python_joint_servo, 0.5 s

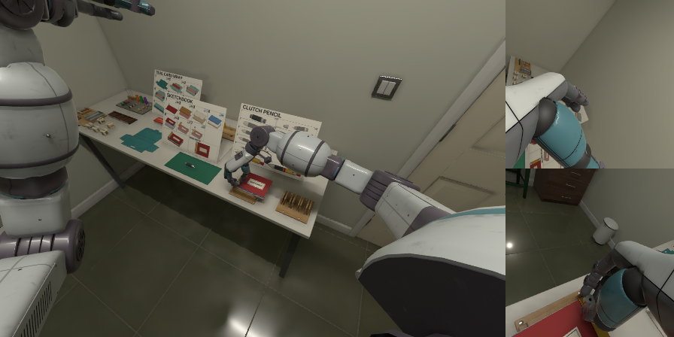R joints 47 42 -48 89 81 -67 -49, 653 -184 78, -1 -2 -100, 23 97 -2, 9, tips 20 45 152, 34 74 153, 9 74 153. L joints 63 13 -18 118 26 -89 98, 716 18 692, 47 -83 -30, -86 -51 4, 119, tips 21 14 152, 30 -130 154, 6 -130 154. Torso joints 567. Base. Head -22 46. Camera 103 -31 748, 64 -26 -72, -38 -93 0
right.servo_j([0.814, 0.730, -0.832, 1.552, 1.420, -1.174, -0.850])
right.gripper.move(0.009)
right.move_thumb(0.020, 0.045, 0.152)
right.move_index(0.034, 0.074, 0.153)
right.move_middle(0.009, 0.074, 0.153)
left.servo_j([1.098, 0.234, -0.316, 2.065, 0.455, -1.555, 1.718])
left.gripper.move(0.119)
left.move_thumb(0.021, 0.014, 0.152)
left.move_index(0.030, -0.130, 0.154)
left.move_middle(0.006, -0.130, 0.154)
torso.move(0.567)
base.move(0.000, 0.000, 0.000)
head.move(-0.386, 0.803)

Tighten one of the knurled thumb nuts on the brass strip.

right.servo_j([0.641, 0.753, -0.750, 1.818, 0.735, -1.059, 0.250])
right.gripper.move(0.000)
right.move_thumb(0.024, 0.060, 0.147)
right.move_index(0.032, 0.066, 0.151)
right.move_middle(0.008, 0.066, 0.150)
left.servo_j([1.097, 0.235, -0.316, 2.064, 0.454, -1.555, 1.718])
head.move(-0.388, 0.803)
